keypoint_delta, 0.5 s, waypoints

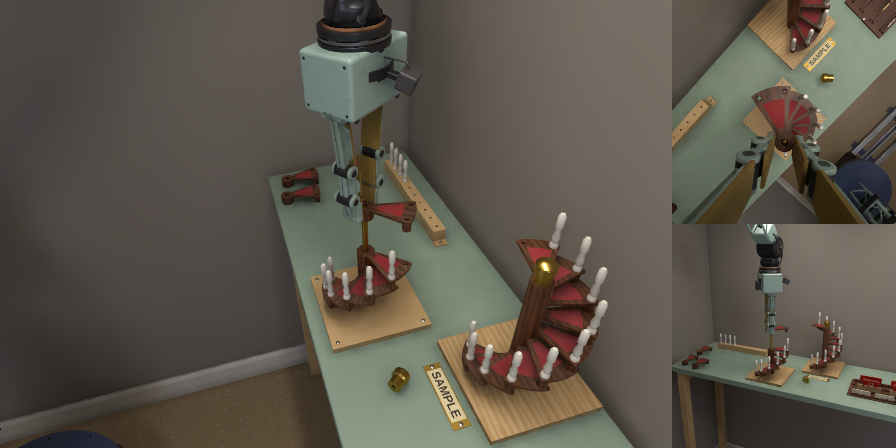R 10 418 570, 0 100 0, -64 0 -77, 27. Base. Camera 652, -4 63 78, 100 7 0

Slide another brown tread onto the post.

R500531500482500479517500521 B500500500
